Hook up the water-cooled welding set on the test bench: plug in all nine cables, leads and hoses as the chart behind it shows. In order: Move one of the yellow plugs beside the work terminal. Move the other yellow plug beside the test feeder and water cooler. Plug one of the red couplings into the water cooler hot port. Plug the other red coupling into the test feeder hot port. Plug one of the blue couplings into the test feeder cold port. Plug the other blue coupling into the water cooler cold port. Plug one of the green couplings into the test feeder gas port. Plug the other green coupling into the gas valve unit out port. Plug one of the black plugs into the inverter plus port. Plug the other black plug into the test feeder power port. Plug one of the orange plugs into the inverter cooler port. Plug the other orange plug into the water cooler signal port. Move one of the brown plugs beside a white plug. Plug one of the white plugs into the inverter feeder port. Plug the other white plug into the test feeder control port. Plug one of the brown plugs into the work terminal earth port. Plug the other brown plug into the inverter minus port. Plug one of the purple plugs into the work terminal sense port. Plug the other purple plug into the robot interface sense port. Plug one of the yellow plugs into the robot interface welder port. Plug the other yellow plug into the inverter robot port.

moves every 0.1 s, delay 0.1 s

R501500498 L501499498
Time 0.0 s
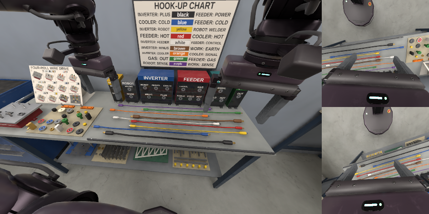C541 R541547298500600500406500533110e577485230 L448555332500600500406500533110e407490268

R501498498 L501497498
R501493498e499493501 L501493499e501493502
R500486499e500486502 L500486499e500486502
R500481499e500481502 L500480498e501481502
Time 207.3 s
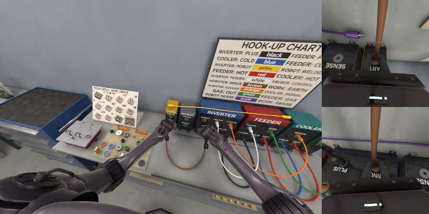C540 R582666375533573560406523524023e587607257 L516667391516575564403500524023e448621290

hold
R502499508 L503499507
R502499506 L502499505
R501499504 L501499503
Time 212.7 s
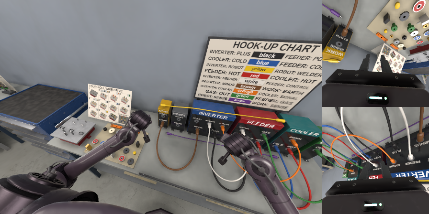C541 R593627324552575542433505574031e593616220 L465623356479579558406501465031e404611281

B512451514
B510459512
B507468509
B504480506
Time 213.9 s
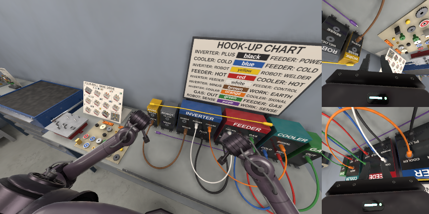C541 R592627324552574542433505574031e593616220 L465623356479579558406501465031e404611281

hold
R498499493501503500500 L509503504503496499500
R498500486501505501500 L520507509506491497500
R498501482501507501500 L527509514508488497500
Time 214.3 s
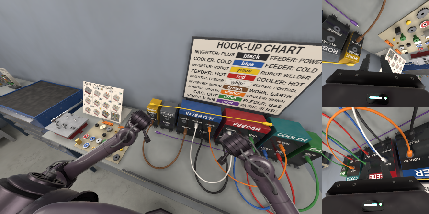C541 R592627323553574542434505575031e594615220 L467624357478578559407502462031e405610283

R498500480502509501500 L531511515509487496500
R498500480502509501500 L533511516510486496500
R497500481501509501500 L532513515509486496500
R498499483501508501500 L528518515508486496500
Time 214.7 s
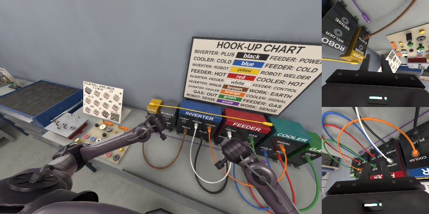C541 R590627314556574537444502583031e597613216 L480629364469571563417513445031e413603299

R498499486501506501500 L524526514505485497500
R498500490501504501500 L517536512501485498500
R499500494501502501500 L512544511497485499500
R500500497501502500500 L510548511496484499500
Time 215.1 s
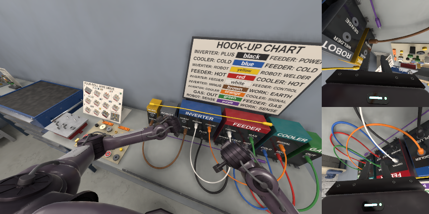C541 R590627309558574532452500588031e598612214 L491641371457567560433521429031e429603308

R501499499501502500500 L510547511496485499500
L508541508496487499500
R500500499501501501500 L506532505497490499500
L503518502499495499500
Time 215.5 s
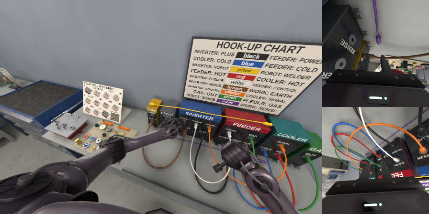C541 R590627308559574532454498589031e598612213 L495663376444571543453515413031e453607305

hold
hold
hold
hold
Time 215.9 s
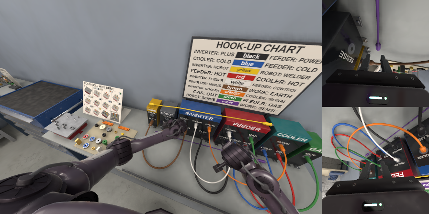C541 R590628308558574532455497589031e598612213 L496666377443571541456516412031e454607305

R499499500
R499499500 L499500500
R498499500
R498499500
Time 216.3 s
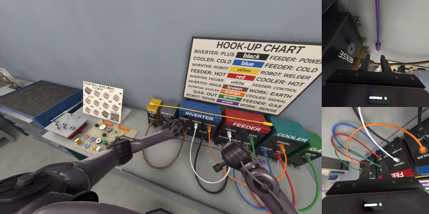C541 R590627308558575532455497589031e598612213 L496666377443571541456515412031e454607305

hold
hold
L492508502499494499495
L486517505498488498500
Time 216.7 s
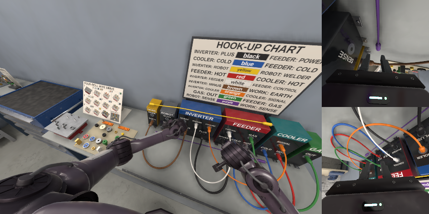C541 R590627309558574532454497589031e598612214 L496667377443572540457515411031e454607305

L487521504498492498500
L492520501
L495515499
L497509499
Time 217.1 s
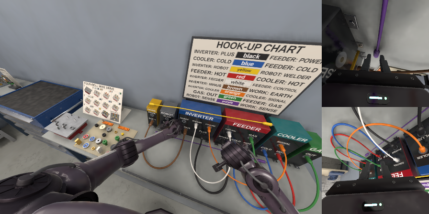C541 R590627309558575532455497589031e598612214 L491676379440573532466514407026e460607303

L499505499
hold
hold
L498498499500500500474
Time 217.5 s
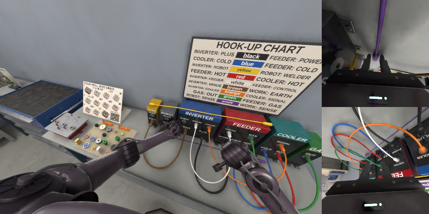C541 R590627309558575532455497589031e598612214 L491678379441573533466514407026e461607303

hold
hold
L499499499
hold
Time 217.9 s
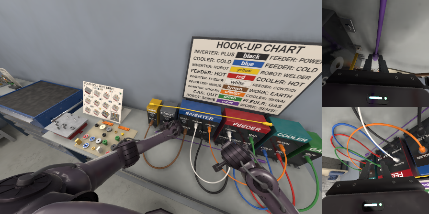C541 R590627309558575532455497589031e598612214 L491678379441573533466514407018e461607303

hold
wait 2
R498499500 L495486500503502499500
R497499500500499500500 L491471500507504499500
R495499500501498500500 L487460499509506499500
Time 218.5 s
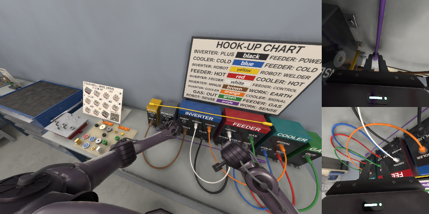C541 R589627309558575532454497589031e597612214 L489672379443572538463519409017e452608304

R494499501501498500500 L486454498509508499500
R493499503501498501500 L485451499510508499500
R492499505 L485450499511507500500
R490500507502500502500 L483451499510506501500
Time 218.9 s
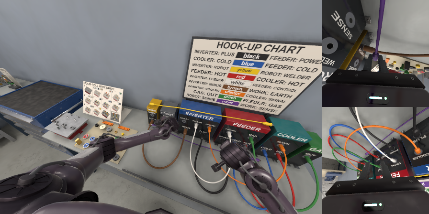C541 R587627311556575535452496587031e597612215 L484651379450566556453533418017e432603308

R488500509504502503500 L481452499510505502500
R485499511504503503500 L479452499510505503500
R482499512504503504500 L478452498509504504500e469474505
R480499513504503504500 L478452498509504504500e471474502
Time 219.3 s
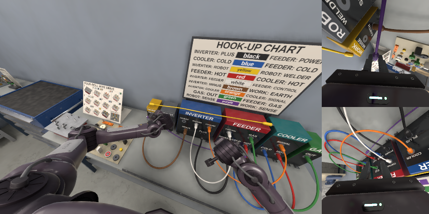C541 R582628315555575537455489589031e596613219 L476632379453556568446542427017e420594311

R480499514505503504500 L479452498510504503500e472472501
R481500514505503504500 L479452497510504503500
R481500513504503504500 L479452497510504503500
R481499513504503504500 L479452497510504503500
